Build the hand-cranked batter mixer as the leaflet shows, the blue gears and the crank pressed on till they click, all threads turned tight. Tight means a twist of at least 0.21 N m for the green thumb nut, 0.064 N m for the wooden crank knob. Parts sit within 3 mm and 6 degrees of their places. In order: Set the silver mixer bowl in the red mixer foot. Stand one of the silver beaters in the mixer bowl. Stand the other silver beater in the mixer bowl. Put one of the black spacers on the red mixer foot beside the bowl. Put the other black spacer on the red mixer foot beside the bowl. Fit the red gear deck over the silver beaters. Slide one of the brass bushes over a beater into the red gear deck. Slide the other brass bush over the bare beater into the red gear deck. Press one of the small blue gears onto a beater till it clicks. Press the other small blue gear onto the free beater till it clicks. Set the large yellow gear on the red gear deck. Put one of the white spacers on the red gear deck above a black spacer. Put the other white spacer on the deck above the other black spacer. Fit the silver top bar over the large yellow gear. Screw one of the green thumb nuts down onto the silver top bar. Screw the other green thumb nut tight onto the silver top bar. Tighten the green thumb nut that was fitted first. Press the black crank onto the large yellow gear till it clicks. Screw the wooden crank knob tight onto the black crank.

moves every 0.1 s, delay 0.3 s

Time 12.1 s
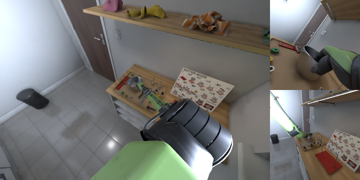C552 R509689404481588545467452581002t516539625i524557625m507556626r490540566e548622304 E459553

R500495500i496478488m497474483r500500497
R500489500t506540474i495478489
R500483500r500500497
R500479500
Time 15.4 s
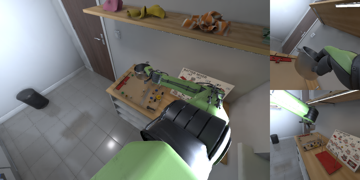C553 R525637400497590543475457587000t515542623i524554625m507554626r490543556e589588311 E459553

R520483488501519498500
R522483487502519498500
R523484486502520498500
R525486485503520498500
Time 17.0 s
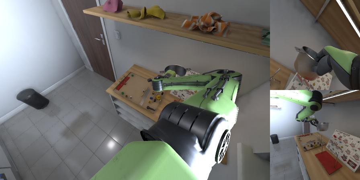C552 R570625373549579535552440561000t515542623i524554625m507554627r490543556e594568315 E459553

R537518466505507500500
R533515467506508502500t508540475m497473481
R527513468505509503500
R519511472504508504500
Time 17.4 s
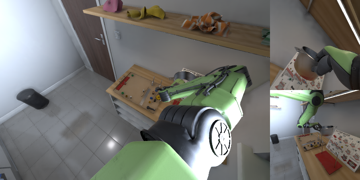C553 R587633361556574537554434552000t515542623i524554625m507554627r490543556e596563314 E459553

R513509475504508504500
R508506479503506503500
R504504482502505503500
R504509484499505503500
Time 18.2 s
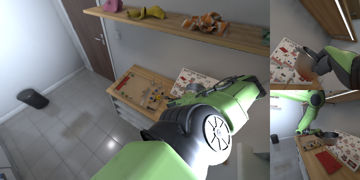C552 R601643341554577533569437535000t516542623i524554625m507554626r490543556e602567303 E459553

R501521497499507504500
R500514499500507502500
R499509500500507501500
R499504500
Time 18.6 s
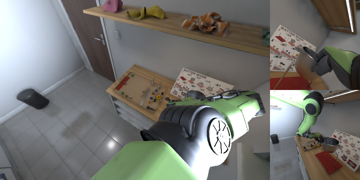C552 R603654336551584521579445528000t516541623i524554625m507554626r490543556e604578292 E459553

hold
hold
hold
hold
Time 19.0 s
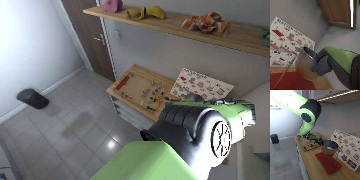C552 R603660335550585516583448522000t516541623i524554625m507554626r490543556e602585288 E459553

hold
R499497499500500498500
hold
R499497500
hold
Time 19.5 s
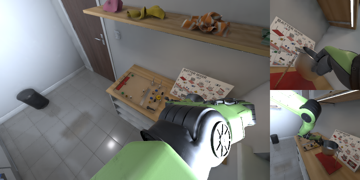C552 R603660335550585516583448522000t516542623i524554625m507554626r490543556e603585288 E459553

Rt507539475i494478488m497473480
hold
R500496499501500498500
R500495499501501497500
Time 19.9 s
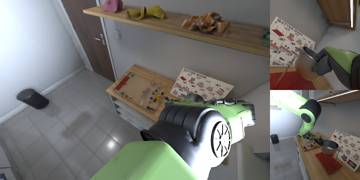C552 R602659335550585516582448522000t516542623i524554625m507554626r490543556e602585288 E459553

R500494500
R500495500
R500495500500501499500
R500497500500501499500
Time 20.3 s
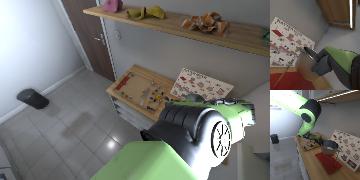C552 R603658335551584516582447521000t516541623i523554625m506553626r490543556e602585289 E459553

hold
hold
R501497499499498499500
R501497499498496500500
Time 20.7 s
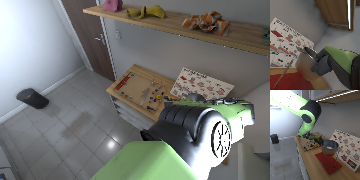C552 R602657335553584516581445520000t516541623i523554625m506553626r490543556e602585289 E459553

R501497499498496500500
R500497499499497500500
hold
R500497500
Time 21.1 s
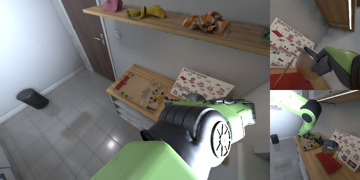C552 R603657335552584516581446523000t516541623i523554625m506553626r490543556e603584289 E459553

hold
hold
R500500500
R500506500e500506500
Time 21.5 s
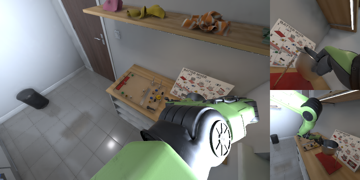C552 R602657335551584517580446526000t516541623i523554625m506553626r490543556e603582290 E459553

R500513499e500514500
R500517499e500518500
R500514500e500515501
hold
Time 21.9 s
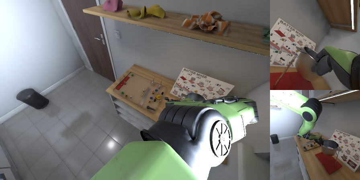C552 R603658335551585516580447526000t516541623i523554625m506553626r490543556e603582290 E459553

hold
hold
hold
hold
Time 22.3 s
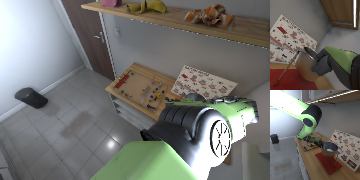C553 R603657335551584516580446526000t516541623i523554625m506553626r490543556e603582289 E459553

R500499500
R500503500e500504500
R500510499e500511501
R500519499e500519500
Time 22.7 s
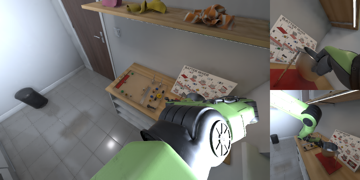C552 R603657335551584516580446526000t516541623i523554625m506553626r490543556e603582290 E459553

R499525500e500525499
R499529500t506539476e499527498
R499526500e500525499
R500524499e500523500
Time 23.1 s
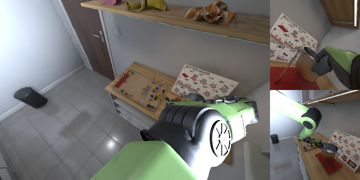C552 R603658335551585516580447526000t516541623i523554625m506553626r490543556e603582290 E459553

R499522500e500523501
R499520500e500522501
R499514500e501517503
R500506499
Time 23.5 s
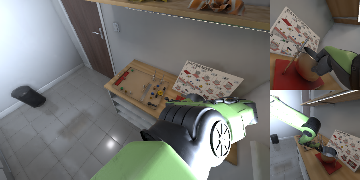C552 R603659335550585516581448526000t516541623i523554625m506553626r490543556e603583289 E459553

hold
hold
hold
R500499500
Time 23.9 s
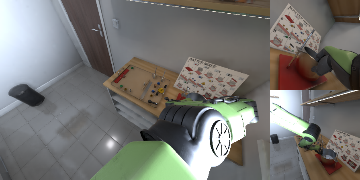C553 R602657335551584516580446526000t516541623i523554625m506553626r490543556e603582290 E459553

R500499500500500500500t504531484i496483492m498479486
Rt501511496i499494498m499492496
Rt500499500i500501500m500501500
Rt500498500i501502500m500502500
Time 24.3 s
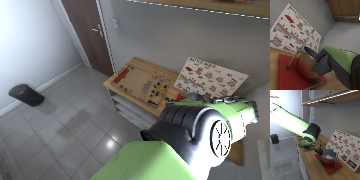C552 R603657335551584516580446526000t516541623i523554625m506553626r490543556e603582290 E459553

Rt500497500i500502500m500502500
Rt500496500i500503500m500503499
Rt500488501i500511500m500512499r500498504
Ri500509500m500510499r500497506
Rt500493500i500505500r500498508
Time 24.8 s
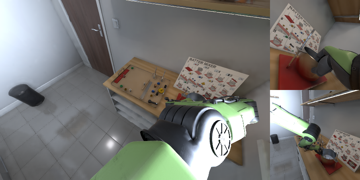C552 R603657335551584516580446526003t515539624i523557625m506556627r490543556e603582290 E459553

hold
R500499500r500500504
R500494500e500493500
R500486500r500500502e500485500
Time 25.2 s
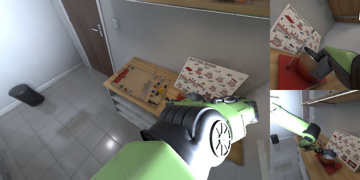C552 R603657335551584516580446526023t515528624i523566625m506566625r490540561e603582290 E459553

R500477500e500477501
R500473500e501474502
R500472500e501473502
R501476500e500475500
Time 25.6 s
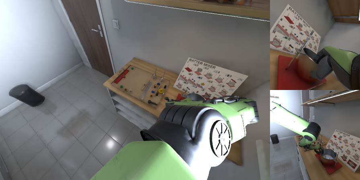C553 R603657335551584516580446526023t515528624i523566625m506567625r490540565e603582290 E459553

R501484500e500482499
hold
hold
hold
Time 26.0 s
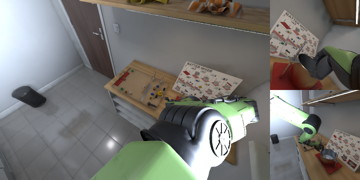C552 R603657335551584517580446526023t515528624i523566625m506567625r490540566e603582290 E459553

hold
R499499500
Rt500499500i501501500
Rt500493502i500509502m499494497
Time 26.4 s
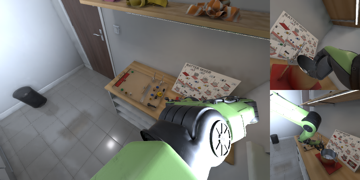C552 R603658335551585516580447526023t515528624i523566625m506567625r490540566e603582290 E459553

Rt499481503i497522503m499482482
Rt500469501i494532500m499476463
Rt500468497i494530496m500483459
Ri494518495m501496469
Rt500489497m501499487
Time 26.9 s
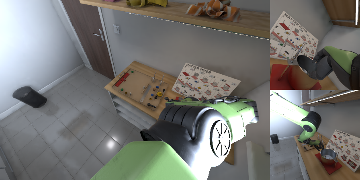C552 R603657335551584516580446526032t515520626i523576628m506559620r490540566e603582290 E459553

Ri498502499m501500495
Rm500500498
Rm500501498
hold
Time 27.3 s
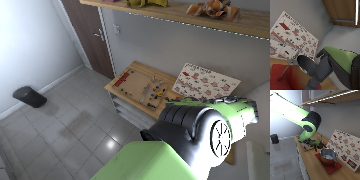C552 R603657335551584516580446526069t515489623i516605624m506543577r490540566e603582290 E459553

hold
R499491502498496497500t500509502i500490502
R498482505496492494500t500517502i500482502
R496476509494490491500i500483501
R494476510493489490500t500511500i500488500
R492478512492487491500t500508499i500488500
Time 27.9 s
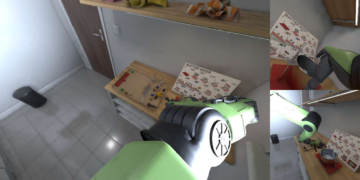C552 R603656335552584517579446528069t515489623i515603624m506543575r490540566e603581291 E459553

R489481514491486491500t500510499i500487500
R486483517491486492500t500511500i500488500
R482484519491487492500t500511500i500489500
R476484524490487492500t500510500i500495500
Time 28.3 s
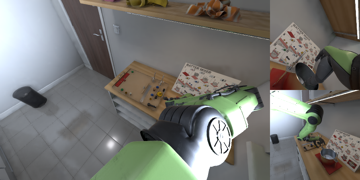C552 R601647339559579518566440545041t515507625i515583625m506543575r490540566e603572299 E459553

R470483528490487493500t500509500i500495500
R466481530492488495500t500503500i500493499m500500499r500500499
R463479530494490497500t502517496i503478494m500500497r500500498
R461478529497491501500t500502499i500497499m500501500r500501500
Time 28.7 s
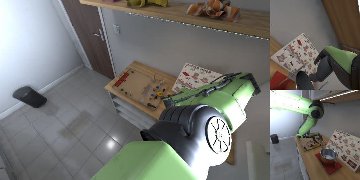C552 R594640347564574519549441564021t515520624i515570625m506543574r490540566e600566308 E459553

R461477528500493504500t501514496i501491497m500500499r500500499
R461476527503495508500t499494502i498512503m500500502r500500501
R461476526504497511500
R462478523505499514500
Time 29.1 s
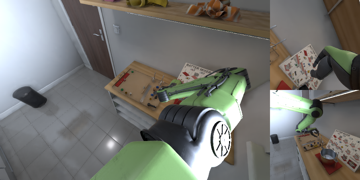C552 R579632360564573522536446576002t516532622i517555622m506543573r490540565e596565314 E459553

R465481521506501516500
R468486520505503518500
R470491519504504518500
R470497519502505518500
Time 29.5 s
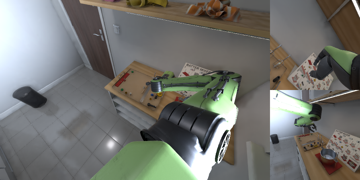C552 R563622370552581528540448575012t515527624i515566625m506543574r490540566e594572314 E459553

R470501520500505517500
R468506521497505517500
R466510521494505516500i500501500
R465517520491504514500
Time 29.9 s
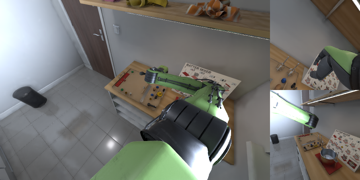C552 R549619378532590529557457570013t515526624i515566625m506543575r490540566e586588314 E459553

R466522519489502512500
R471527516490500509500
R477528513491498507500
R484528508492498504500
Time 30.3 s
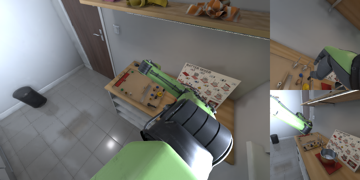C552 R535623387513597520569477568014t515526624i515567625m506543575r490540566e569603317 E459553

R488525505494498503500
R492521503496498502500
R495517501497498501500
R498509500498499500500
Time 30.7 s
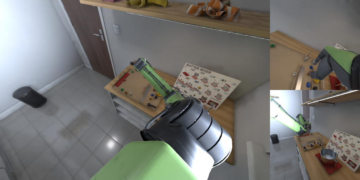C552 R525634391502600505570494571014t515526624i515567625m506543575r490540566e554610319 E459553

R499503500
hold
hold
hold
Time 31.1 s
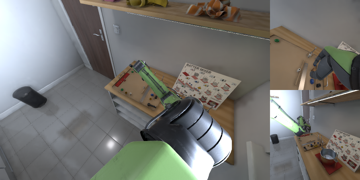C552 R522641392501600500568499573014t515526624i515567625m506543575r490540566e551612318 E459553

hold
R500501500
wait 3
B502500500
B509500500
B519500501
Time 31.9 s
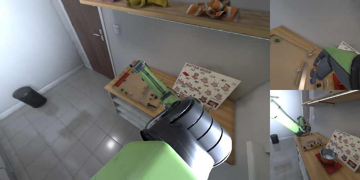C552 R522642392500600500568499573014t515526624i515567625m506543575r490540566e551612318 E459553

B531500501
B541500501
B549500501
B556500501
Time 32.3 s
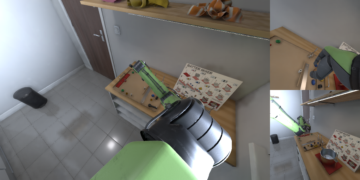C552 R522641393500600501568499573014t515526624i515567625m506543575r490540566e551612318 E459553

B563500501
B568500500
B571500501
B572500501
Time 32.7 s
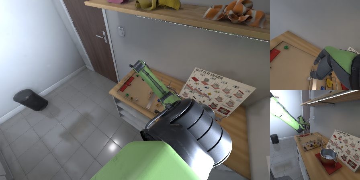C552 R522641392500600501568499573014t515526624i515567625m506543575r490540566e553612316 E459553

B573500501
B571500501
B568500501
B563500501
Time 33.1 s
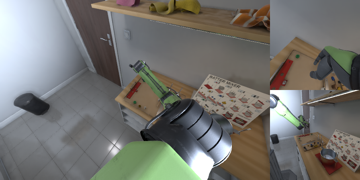C553 R522642392501600500568499573014t515526624i515567625m506543575r490540566e553612315 E459553

B557500500
B549500500
B540500500
B530500501
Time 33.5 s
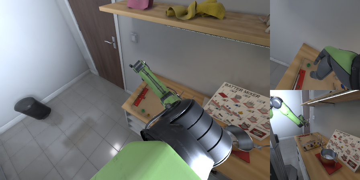C553 R522642392501600500568499573014t515526624i515567625m506543575r490540566e553612315 E459553

B520500501
B510500500
B503500495
B500500484
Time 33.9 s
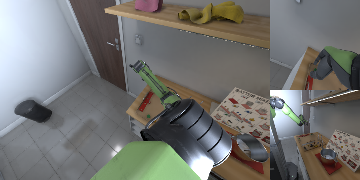C553 R522642392501600500568499573014t515526624i515567625m506543575r490540566e552612316 E459553

B499500469
R501500500 B500500454
B500500442
R501500500 B500500433
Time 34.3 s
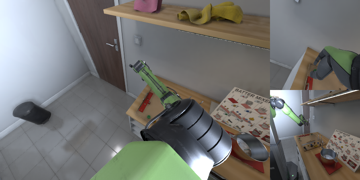C552 R522641392501600500568499573014t515526624i515567625m506543575r490540566e550612319 E459553

B500500426
B500500422
B500500421
R500500499 B500500421
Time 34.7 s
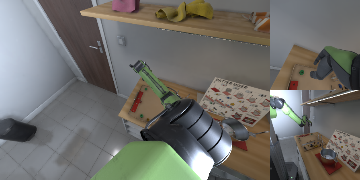C553 R523642392501600500568499573014t515526624i515567625m506543575r490540566e549612319 E459553

B500500425
B500500431
B500500440
B500500451
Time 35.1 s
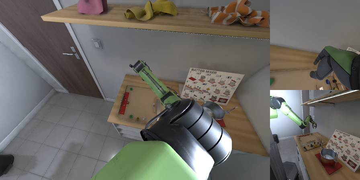C552 R522642392501600500568499573014t515526624i515567625m506543575r490540566e548612319 E459553

R499500500 B500500464
B500500479
R499499500
R498499500
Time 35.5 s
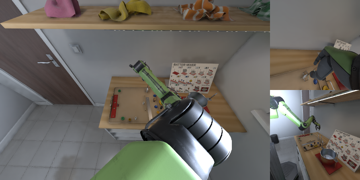C552 R522642392501600500568499573014t515526624i515567625m506543575r490540566e550612318 E459553

hold
hold
hold
R505503500500503500500
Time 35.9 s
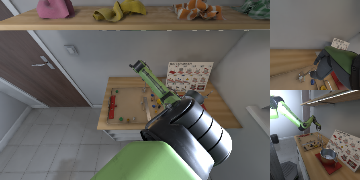C552 R522641392500600500568499573014t515526624i515567625m506543575r490540566e551612318 E459553

R509507501500506500500
R509512500500505500500
R506514500500503500500
R504514499
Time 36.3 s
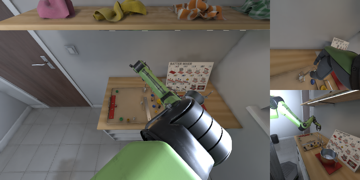C552 R523642392500600500570499571014t515526624i515567625m506543575r490540566e551612318 E459553

R501510499500500501500
R500506499
hold
hold
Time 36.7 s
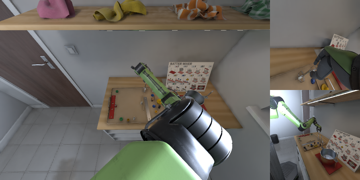C552 R526648392500600500573500568014t515526624i515567625m506543575r490540566e552613317 E459553

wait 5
R500507500500497500500
R500515500500494499500
R500519499500493499500
R500517499500493500500
